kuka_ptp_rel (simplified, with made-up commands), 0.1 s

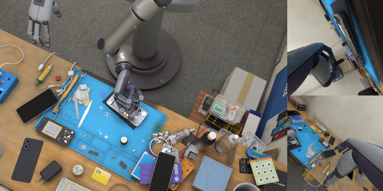R joints -13 17 104 -48 33 42, 562 -234 276, 0 0 -100, 100 0 0, 106, tips 16 -12 136, 28 115 137, 5 116 138, -18 116 134. L joints -26 72 79 50 -79 -126, 686 123 92, 47 88 -6, -88 47 -4, 0, tips 18 -40 113, 24 -60 114, 6 -32 78, -11 -28 71. Camera 1059 178 1154, -37 -4 -93, -28 96 7

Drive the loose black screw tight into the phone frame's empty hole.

L: PTP_REL {A1 0.02, A2 0.08, A3 0.00, A4 -0.03, A5 -0.05, A6 0.07}
L: GRIP(0.6)
